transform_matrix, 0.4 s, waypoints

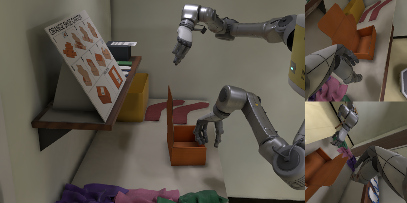R 579 -182 417, 43 5 -90, -7 100 3, 11, tips 15 30 134, 17 68 135, 7 47 80, -11 43 71. L 451 61 158, -6 7 -100, -68 73 9, 40, tips 14 -23 134, 25 -79 135, 7 -78 135, -11 -79 132. Base. Camera 673 1338 803, 0 -94 -35, -100 -1 1
right matrix: -0.901 -0.071 0.428 0.579 -0.053 0.997 0.055 -0.182 -0.431 0.027 -0.902 0.417; gripper: 0.011; thumb: 0.015 0.030 0.134; index: 0.017 0.068 0.135; middle: 0.007 0.047 0.080; ring: -0.011 0.043 0.071
left matrix: -0.732 -0.678 -0.061 0.451 -0.681 0.730 0.065 0.061 0.000 0.089 -0.996 0.158; gripper: 0.040; thumb: 0.014 -0.023 0.134; index: 0.025 -0.079 0.135; middle: 0.007 -0.078 0.135; ring: -0.011 -0.079 0.132
base: 0.000 0.000 0.000

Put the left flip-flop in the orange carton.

right matrix: -0.912 -0.067 0.405 0.652 -0.040 0.996 0.075 -0.157 -0.409 0.052 -0.911 0.456; gripper: 0.003; thumb: 0.015 0.032 0.134; index: 0.016 0.069 0.135; middle: 0.006 0.047 0.080; ring: -0.010 0.043 0.071
left matrix: -0.734 -0.677 -0.062 0.451 -0.679 0.731 0.065 0.060 0.001 0.089 -0.996 0.158; thumb: 0.014 -0.023 0.135; middle: 0.007 -0.079 0.135; ring: -0.012 -0.079 0.132
